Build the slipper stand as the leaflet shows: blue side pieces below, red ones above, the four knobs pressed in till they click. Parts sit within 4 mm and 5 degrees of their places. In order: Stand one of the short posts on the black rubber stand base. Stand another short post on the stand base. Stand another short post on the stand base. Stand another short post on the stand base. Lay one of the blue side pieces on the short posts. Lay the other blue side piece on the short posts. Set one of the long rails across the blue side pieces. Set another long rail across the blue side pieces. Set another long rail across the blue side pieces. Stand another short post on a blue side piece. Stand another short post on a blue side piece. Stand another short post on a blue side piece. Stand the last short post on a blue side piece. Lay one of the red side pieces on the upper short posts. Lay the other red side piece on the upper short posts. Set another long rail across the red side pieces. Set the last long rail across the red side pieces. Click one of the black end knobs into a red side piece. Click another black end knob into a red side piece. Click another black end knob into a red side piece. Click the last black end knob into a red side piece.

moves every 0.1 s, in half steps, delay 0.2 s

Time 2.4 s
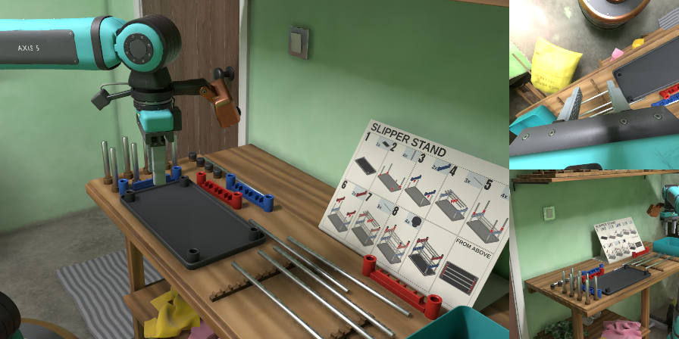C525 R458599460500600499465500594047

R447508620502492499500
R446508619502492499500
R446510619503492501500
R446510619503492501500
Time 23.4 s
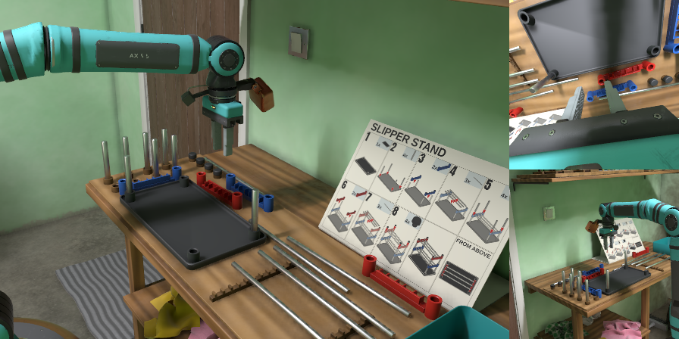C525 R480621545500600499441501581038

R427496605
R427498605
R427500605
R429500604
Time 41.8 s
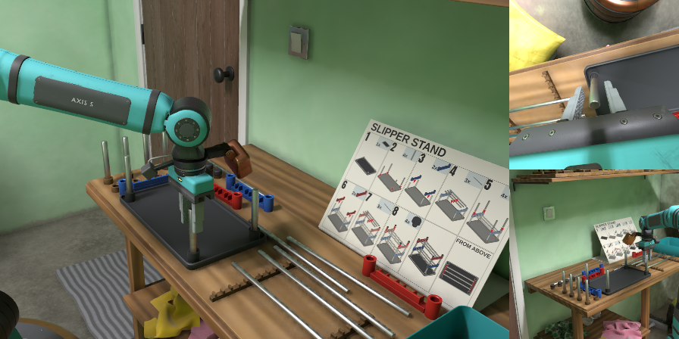C525 R471641484500600500441500581038

R498486501
R498470501
R498446501
R498426501
R490426517
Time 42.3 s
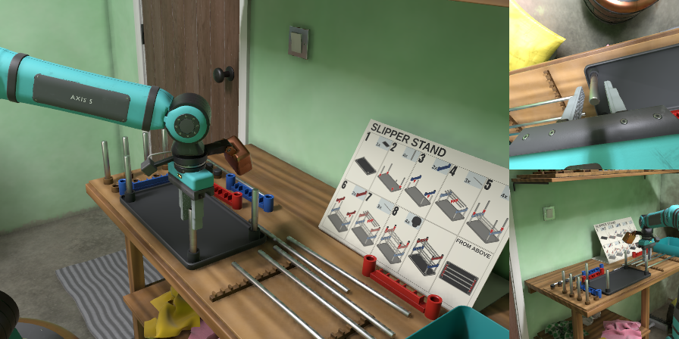C525 R471637485500600500441500581038

R482438538500500500497
R469460570500500500497
R457478594
R449492611
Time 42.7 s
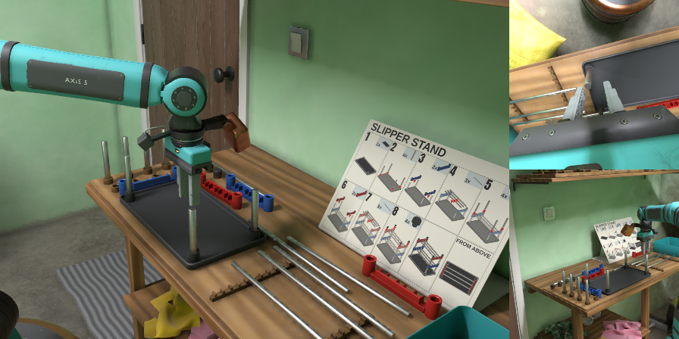C525 R468625491500600500441500581035

R447500616
R448506618
R448510618
R447512616
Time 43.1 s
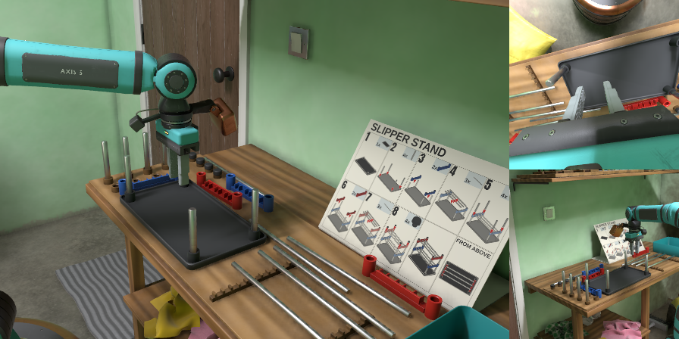C525 R459625511500600499441501581035

R446514614
R449516615503502501500
R449518615
R449520615
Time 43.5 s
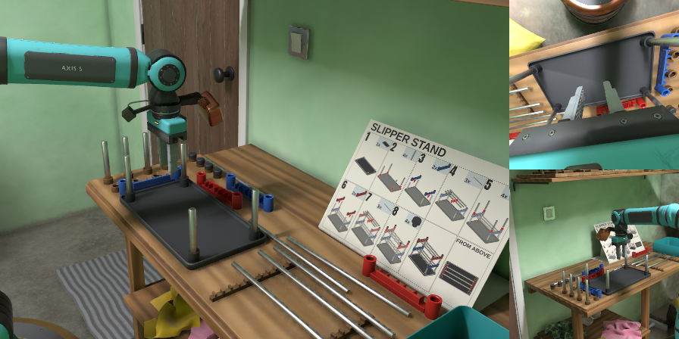C525 R450628533500600499441501581035

R448522613
R448526613
R448532613
R449538611
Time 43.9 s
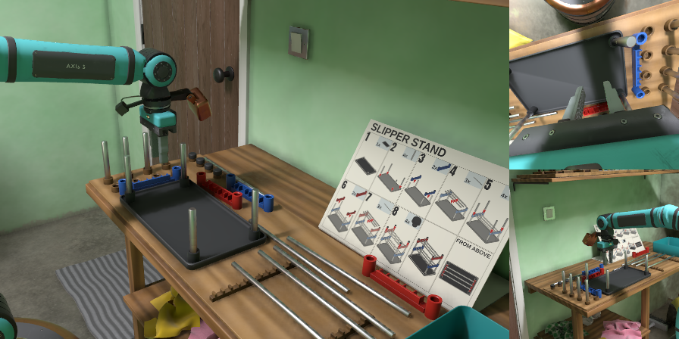C525 R441632554500600499442500581035

R451546605
R460554589
R469560570
R481554543
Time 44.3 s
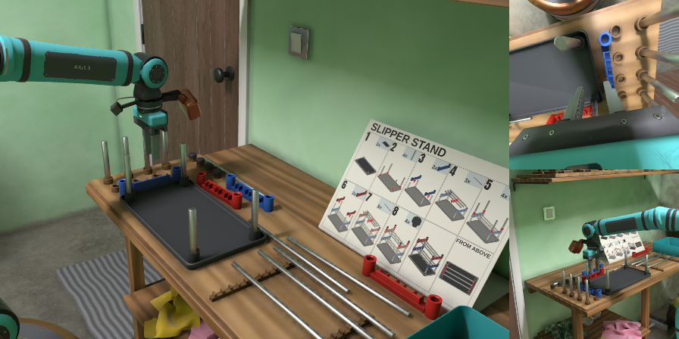C525 R432640573500600499442500581035

R489542520
R495522504
hold
hold
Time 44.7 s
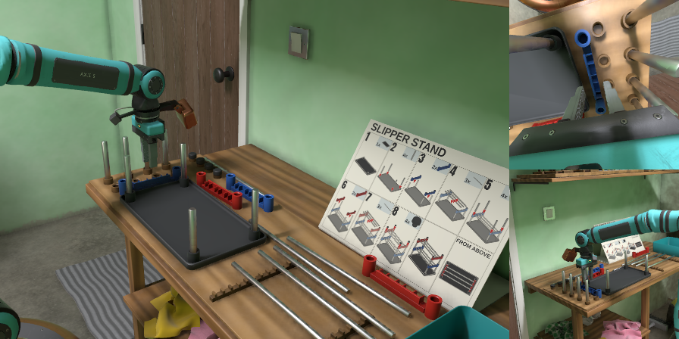C525 R430648579500600500442500581035

hold
R499498498
hold
R501498497
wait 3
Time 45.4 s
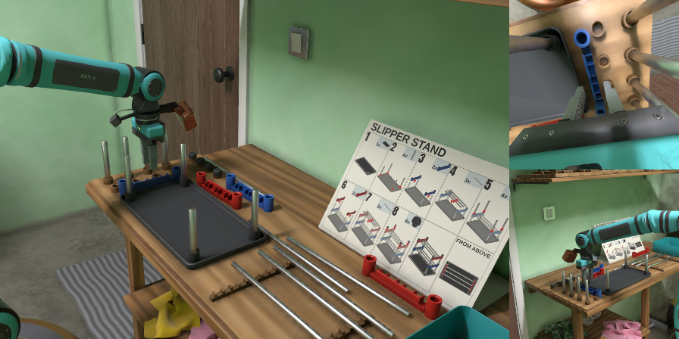C525 R430649579500600500442500581035

R498508496
R498520496
R498540496
R499554498499502498500
R499558498
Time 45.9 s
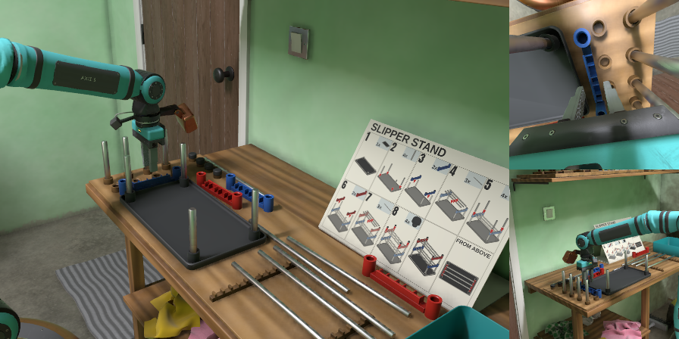C525 R430652578500600500442500581035

R499550498
R498534496
R499522498
hold
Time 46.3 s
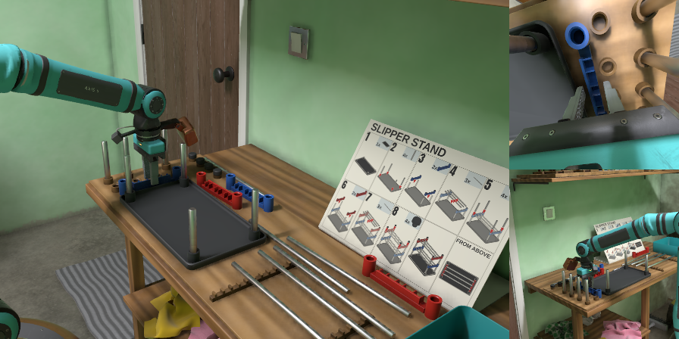C525 R430662578500600500442500582035

R499502498
hold
R499498498500500500465
hold
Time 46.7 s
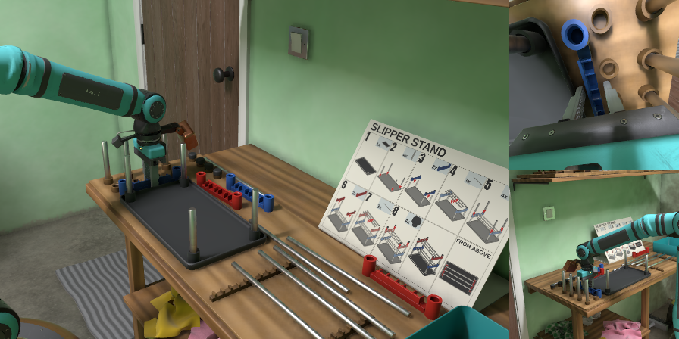C525 R430664578500600500442500582035

hold
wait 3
R499484498
R499466498
R498436496
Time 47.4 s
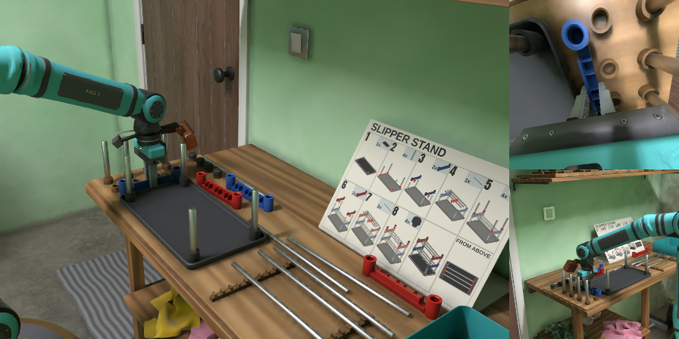C525 R430664578500600500442500582018

R500408496
R503388492
R509378490
R516378480
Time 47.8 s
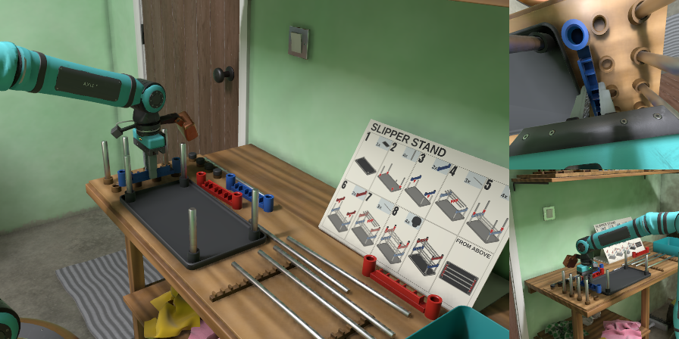C525 R431652578500600500442500582018

R525382472
R537396454
R548414438500498500500
R560444420
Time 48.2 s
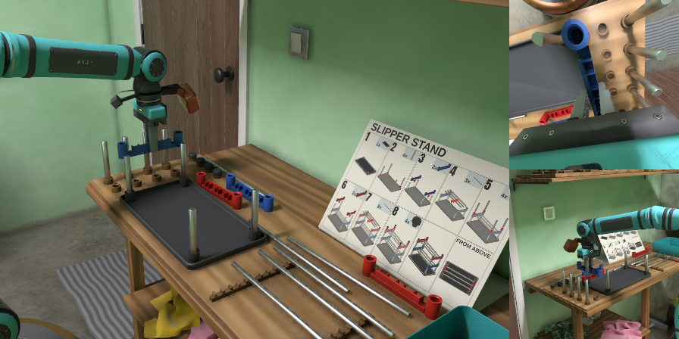C525 R434630574500600500442500582018

R567470408500498500500
R571496400
R571508396500498500500
R568516395
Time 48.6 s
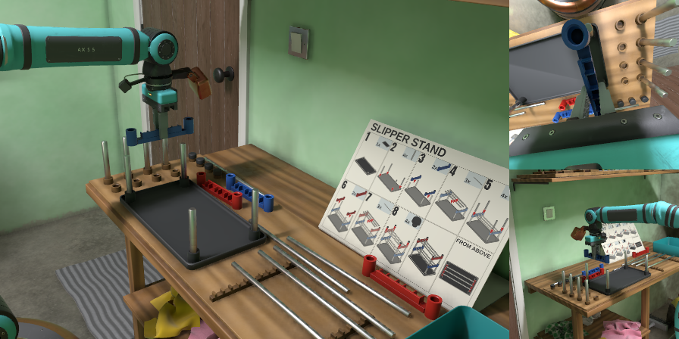C525 R445620560500600501442499581018

R568518395
R566516394497498499500
R566514394
R565512392
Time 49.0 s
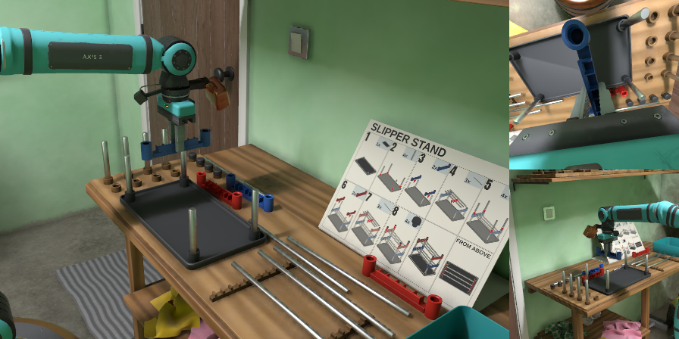C525 R458623541499600501441498581018

R567510391
R567504393
R567500393
R565498396
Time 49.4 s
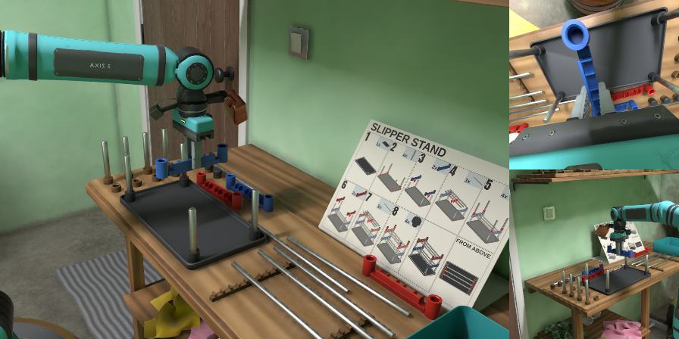C525 R470625522499600501440499580018

R562496402
R556498417
R546502435
R530510459
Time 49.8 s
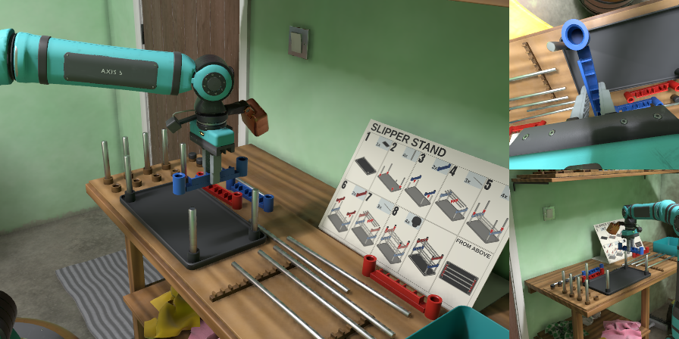C525 R482625504499600501440499580018

R513514479
R502512495
hold
hold
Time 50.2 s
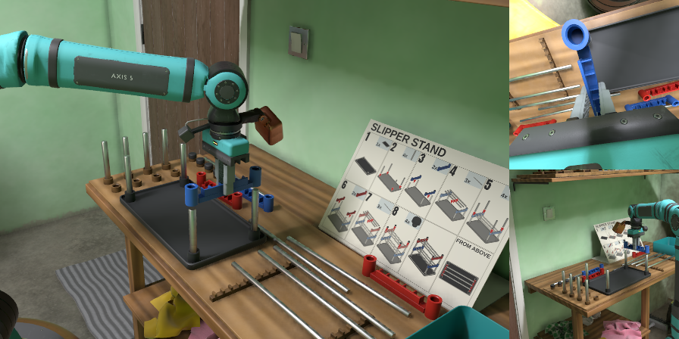C525 R488627496499600500440499580018

hold
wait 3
R496498502
hold
hold
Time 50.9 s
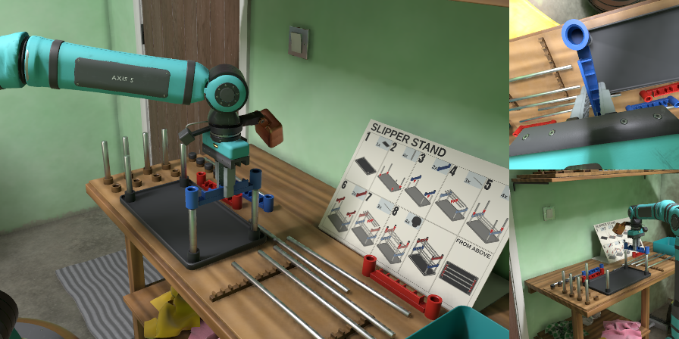C525 R488627497499600500440499580018

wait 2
R500500500
R501504502500502500500
R500508500
R498510501
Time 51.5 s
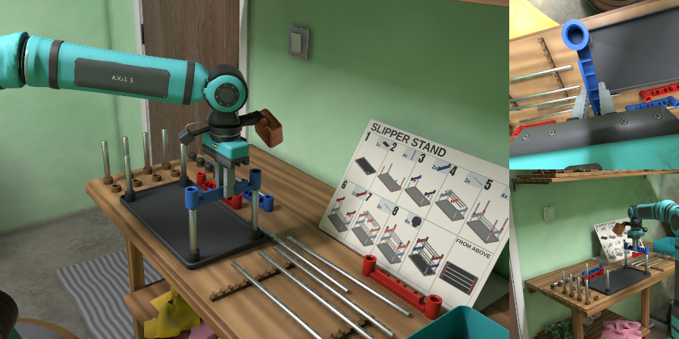C525 R488628497499600500441499580018

R497510499
R498510501
R498512501
R498512501
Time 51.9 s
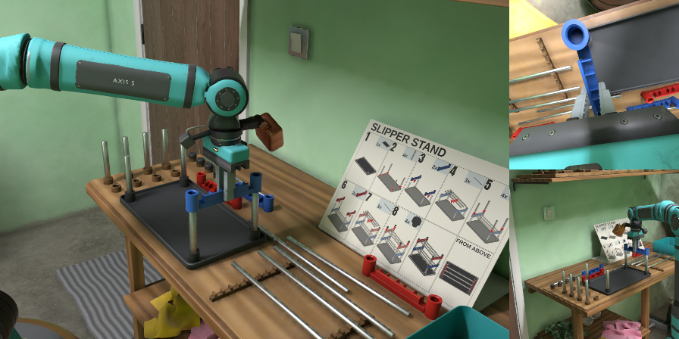C525 R488630497499600500441499581018

R497512499
R497510499
R497510499
R498506501
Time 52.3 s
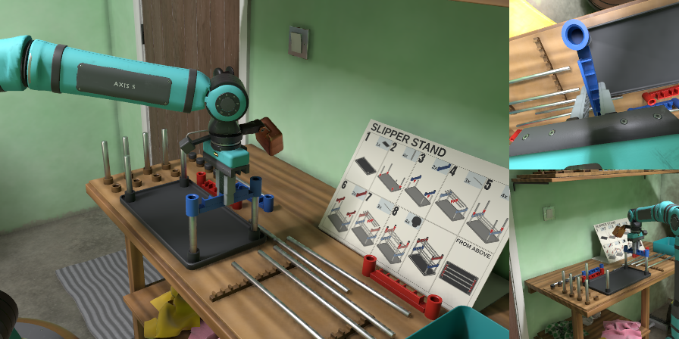C525 R488633497499600500441499581018

hold
hold
R498500501500500500523
hold
hold
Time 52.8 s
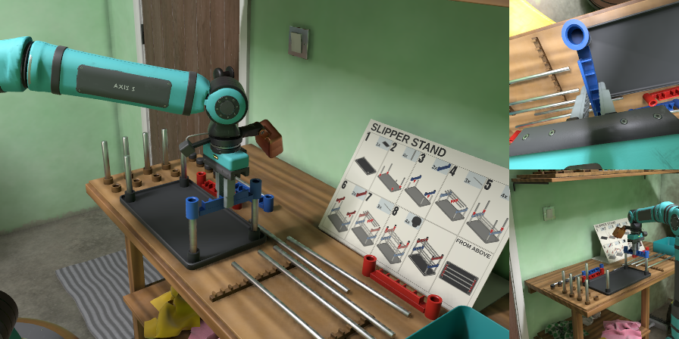C525 R488634497500600500441500581018

hold
R497494499
R497482499
R498466501
